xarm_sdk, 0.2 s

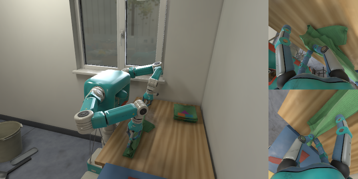R 367 -390 936, -20 -1 -98, 98 8 -20, 1, tips 0 -6 124, 75 0 122, 0 9 124, -75 0 122. L 331 24 938, -21 -2 -98, 97 7 -21, 0, tips 0 6 124, 76 0 122, 0 -7 124, -76 0 122. Base. Camera 624 -1112 1560, -31 87 -38, 94 34 3
right.set_servo_cartesian([366.7, -390.0, 935.7, -168.6, -0.1, 94.7])
right.set_gripper_position(9)
right.move_thumb(0.0, -6.0, 124.2)
right.move_index(75.3, 0.0, 121.8)
right.move_middle(0.0, 8.6, 124.0)
right.move_ring(-75.3, 0.0, 122.1)
left.set_servo_cartesian([331.2, 24.1, 938.0, -167.6, 0.0, 94.3])
left.set_gripper_position(2)
left.move_thumb(0.0, 6.3, 124.3)
left.move_index(75.7, 0.0, 121.8)
left.move_middle(0.0, -7.3, 123.9)
left.move_ring(-75.6, 0.0, 122.1)
base.move(0.0, 0.0, 0.0)

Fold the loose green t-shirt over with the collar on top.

right.set_servo_cartesian([382.1, -389.1, 921.7, -166.9, 0.0, 94.6])
right.set_gripper_position(0)
right.move_thumb(0.0, 19.2, 105.3)
right.move_index(76.0, 0.0, 121.9)
right.move_middle(0.0, -26.6, 94.8)
right.move_ring(-75.2, 0.0, 122.2)
left.set_servo_cartesian([347.4, 25.2, 921.1, -165.2, -0.1, 94.3])
left.set_gripper_position(0)
left.move_thumb(0.0, -20.5, 104.6)
left.move_index(75.4, 0.0, 122.0)
left.move_middle(0.0, 26.7, 95.3)
left.move_ring(-75.4, 0.0, 122.2)
